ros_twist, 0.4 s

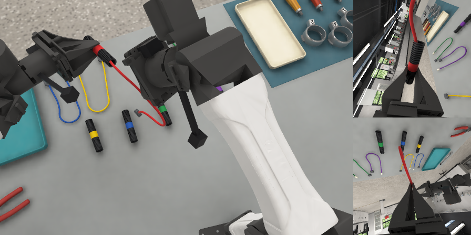R 377 -141 280, 40 50 -77, -55 80 23, 3. L 521 -51 259, 53 -84 -13, -23 1 -97, 20. Camera 154 -147 760, 32 -8 -94, -22 -98 1

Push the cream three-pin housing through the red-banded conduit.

right_twist: {linear: {x: 0.165, y: 0.087, z: -0.036}, angular: {x: 0.00, y: 0.01, z: 0.08}}
right_gripper: {position: 0.000}
left_twist: {linear: {x: 0.004, y: 0.001, z: 0.003}, angular: {x: -0.02, y: 0.00, z: 0.02}}
left_gripper: {position: 0.016}
